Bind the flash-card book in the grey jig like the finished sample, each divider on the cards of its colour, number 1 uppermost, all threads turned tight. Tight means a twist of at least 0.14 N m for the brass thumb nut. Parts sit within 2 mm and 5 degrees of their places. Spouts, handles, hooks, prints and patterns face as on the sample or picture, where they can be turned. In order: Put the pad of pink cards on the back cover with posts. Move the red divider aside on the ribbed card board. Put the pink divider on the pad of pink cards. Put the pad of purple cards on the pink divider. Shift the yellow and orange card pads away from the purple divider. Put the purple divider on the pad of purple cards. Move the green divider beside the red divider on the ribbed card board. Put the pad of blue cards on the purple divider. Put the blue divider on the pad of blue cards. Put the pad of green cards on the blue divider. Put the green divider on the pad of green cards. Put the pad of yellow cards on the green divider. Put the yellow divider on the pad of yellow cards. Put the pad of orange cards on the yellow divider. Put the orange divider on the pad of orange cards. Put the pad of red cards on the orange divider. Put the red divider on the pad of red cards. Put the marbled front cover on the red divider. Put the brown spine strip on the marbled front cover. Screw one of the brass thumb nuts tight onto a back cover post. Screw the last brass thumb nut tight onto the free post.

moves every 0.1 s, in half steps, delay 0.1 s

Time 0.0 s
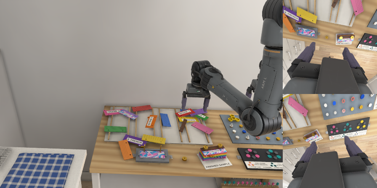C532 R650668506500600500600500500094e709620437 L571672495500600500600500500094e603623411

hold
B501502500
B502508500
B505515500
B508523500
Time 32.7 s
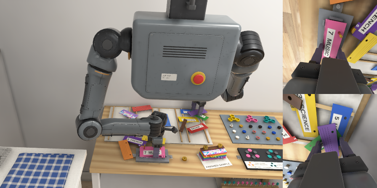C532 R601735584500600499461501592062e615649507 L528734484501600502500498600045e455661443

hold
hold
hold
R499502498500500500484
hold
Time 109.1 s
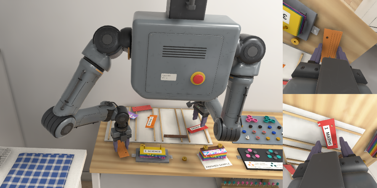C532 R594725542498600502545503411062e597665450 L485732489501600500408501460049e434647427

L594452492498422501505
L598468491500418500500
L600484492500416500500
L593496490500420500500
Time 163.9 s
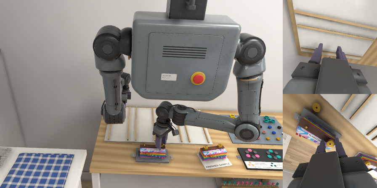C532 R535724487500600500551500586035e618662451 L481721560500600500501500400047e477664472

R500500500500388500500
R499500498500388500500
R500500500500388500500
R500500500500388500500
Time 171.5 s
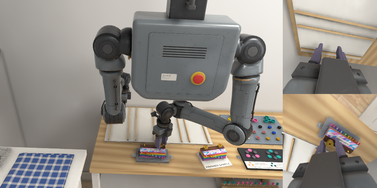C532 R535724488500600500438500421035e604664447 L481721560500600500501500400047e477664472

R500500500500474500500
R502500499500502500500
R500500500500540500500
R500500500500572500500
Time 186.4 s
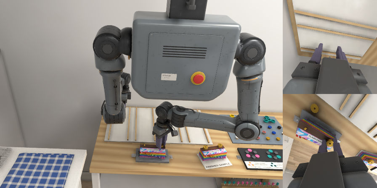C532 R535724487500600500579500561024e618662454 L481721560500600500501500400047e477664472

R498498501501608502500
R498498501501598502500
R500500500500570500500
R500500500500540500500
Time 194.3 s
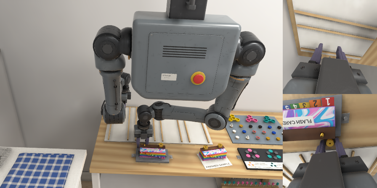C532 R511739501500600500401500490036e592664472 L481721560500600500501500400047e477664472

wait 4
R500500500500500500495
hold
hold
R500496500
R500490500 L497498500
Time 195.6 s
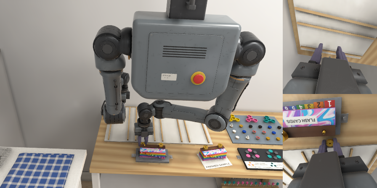C532 R512734501500600500401500488024e592664469 L479720560500600500503500400047e477664472

R503430476500440500500 L405498507500478500500
R505436469500426500500 L390500509500474500500
R506450465502418499500 L383500510500472500500
R506464468500418497500 L380500509501472502500
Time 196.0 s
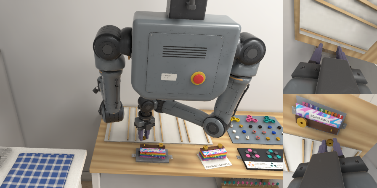C532 R512720496499600500415499447024e587664457 L459720562500600500519500402047e474664475

R506480471499426498500 L382500508501472502500
R503494473500436500500e499498477 L380500509500470500500
R504500483500458500500e513502494 L383500510500470500500
R503500495500478500500e510502499 L386498510500472503500
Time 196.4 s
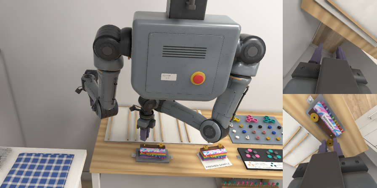C532 R514715489500600500460500408024e584663448 L429721564501600500543500410047e463661484

R499500496500492500500 L396498509500476503500
L410500507500478500500
R500500500 L437500505500484500500
L460498503501490502500
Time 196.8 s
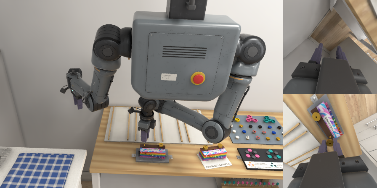C532 R514715488500600500466500406024e585663448 L410720566501600500557500418047e454657489

L480500502
hold
hold
hold
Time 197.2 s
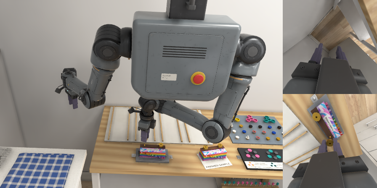C532 R514715488500600500466500406024e585663448 L404720566500600500561500420047e451656490

L500500500
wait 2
R500502500500500500490
R499508498
R500518497
R502524499
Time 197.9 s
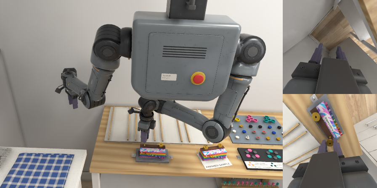C532 R514717488500600500466500406024e586664450 L404720566500600500561500420047e451656490

R500526500
R498522501
R500518500
R502514499
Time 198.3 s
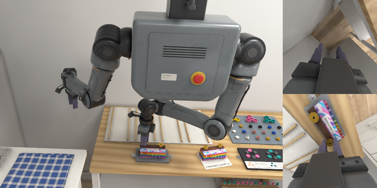C532 R514721488500600500466500406024e588664455 L404720566500600500561500420047e451656490

R500510500
R500508500
R500504500499510498500
R500502500499526498500
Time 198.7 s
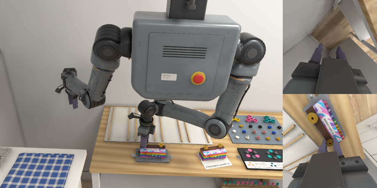C532 R514723488500600500465500406024e589665458 L404720566500600500561500420047e451656490

R500502500500558500500
R500502500500588500500
R500502500500604500500
R500502500500612500500
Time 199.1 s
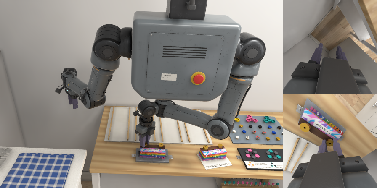C532 R514723488500600500418500443024e593665457 L404720566500600500561500420047e451656490

R500502500500614500500
R500502500500614500500
R500502500500614500500
R500502500500616500500
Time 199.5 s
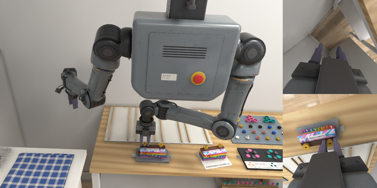C532 R514723488500600500401500514024e596665457 L404720566500600500561500420047e451656490

R500502500500616500500
R500502500499614498500
R500502500499614498500
R499502498502614499500
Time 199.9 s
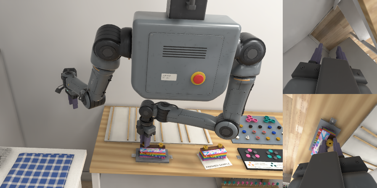C532 R514723488500600499446501584024e599665458 L404720566500600500561500420047e451656490

R499504498502614499500
R498504501500614500500
R498502501500616500500
R498504501500616500500
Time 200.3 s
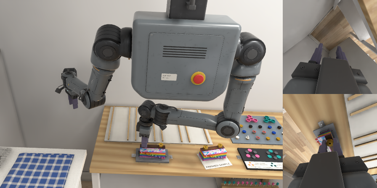C532 R514723488500600500529500596024e600665460 L405720566500600500561500420047e451656490

R498504501500614500500
R498504501500614500500
R498504501500614500500
R498504501500614500500e478500514
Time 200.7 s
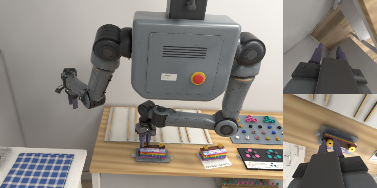C532 R514723488500600499595500531024e598665463 L404720566500600500561500420047e451656490

R498504501500616500500
R498504501500616500500
R498504501500614500500
R500504500502614499500
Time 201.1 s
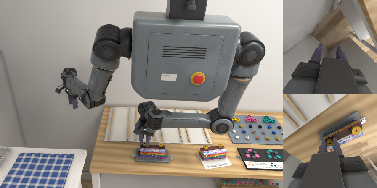C532 R514723488500600499590500457024e594665466 L404720566500600500561500420047e451656490

R500504500502614499500e489498502
R500504500500614500500e499500490
R500504500500602500500e501500492
R500502500500586500500
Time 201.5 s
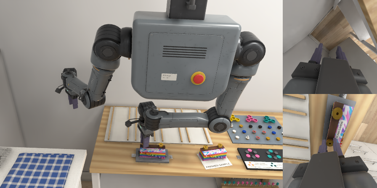C532 R514723488500600500528500404024e591664467 L405720566500600500561500420047e451656490

R500502500500556500500e499500496
R500502500500526500500
hold
hold
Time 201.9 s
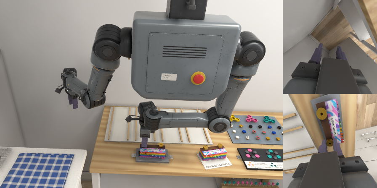C532 R514723488500600500494500400024e591664467 L404720566500600500561500420047e451656490

hold
R500504500500500500511
hold
hold
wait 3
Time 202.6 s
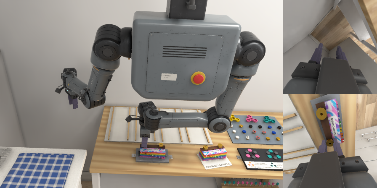C532 R514724488500600500494500400035e591664467 L404720566500600500561500420047e451656490

hold
R500498500500498500500
R500498500500482500500
R500500500500456500500
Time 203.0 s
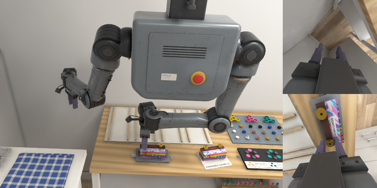C532 R514724488500600500496500400035e591664467 L404720566500600500561500420047e451656490

R500500500500428500500
R502500499500404500500
R502500499500392500500
R501500502500388500500
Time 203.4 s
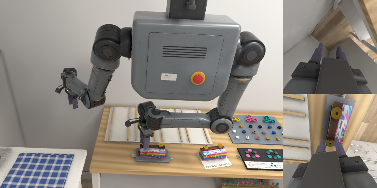C532 R514724488501600500544500410035e594665465 L404720566500600500561500420047e451656490

R498498501500388500500
R500500500498388501500
R500500500498388501500
R500500500500388500500
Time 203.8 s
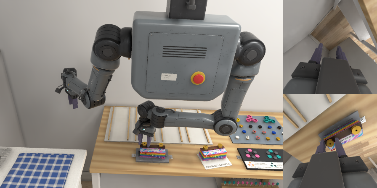C532 R514723488500600500597500475035e598665463 L404720566500600500561500420047e451656490

R500500500500388500500
R500500500500388500500
R500500500500388500500
R500500500500388500500
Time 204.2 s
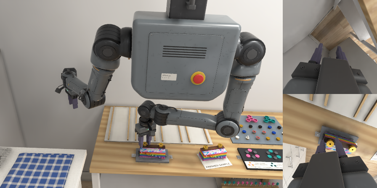C532 R514723488500600500582500557035e600665460 L404720566500600500561500420047e451656490

R500500500500388500500
R500500500500388500500
R500500500499388498500
R500500500499388498500
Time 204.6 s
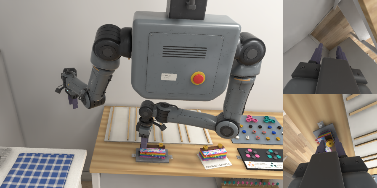C532 R514723488500600500511500599035e600665459 L404720566500600500561500420047e451656490

R499500498500388500500
R499500498500388500500
R500500500500388500500
R500500500500388500500
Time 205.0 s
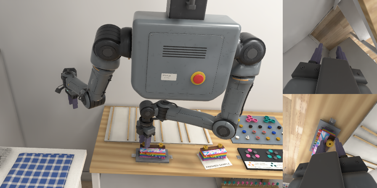C532 R514723488500600500424500565035e595665458 L404720566500600500561500420047e451656490

R500500500500388500500
R500500500500388500500
R500500500500388500500
R500500500502388499500
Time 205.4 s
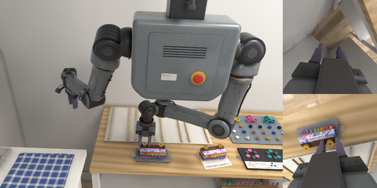C532 R514723488499600500400499496035e592665458 L404720566500600500561500420047e451656490

R500500500502390499480e486500502
R500500500499392498500e496500495
R502500499499408498500
R500500500500436500500e496500501
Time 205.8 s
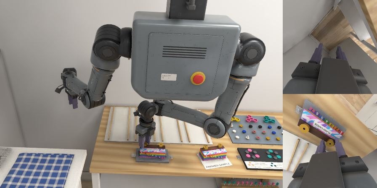C532 R514723488500600500436500423035e589665458 L404720566500600500561500420047e451656490

R500500503500468500500
R500500500500498500500
R500500500500530500500
R500500500500566500500
